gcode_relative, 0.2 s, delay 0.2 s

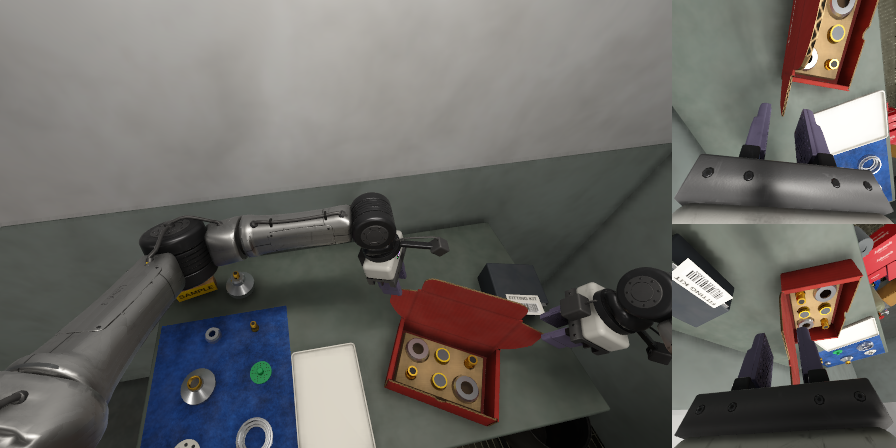R 647 -127 204, -10 33 -94, -95 -30 0, 30. L 558 157 203, 11 -33 -94, -95 -30 0, 30. Base. Camera 222 47 768, 52 40 -76, 61 -79 0

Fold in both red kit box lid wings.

T1 G91 G1 X-1.9 Y6.3 Z-19.2
T2 G91 G1 X2.2 Y-6.4 Z-19.0 A0.0 B0.0 C0.8 S30.0
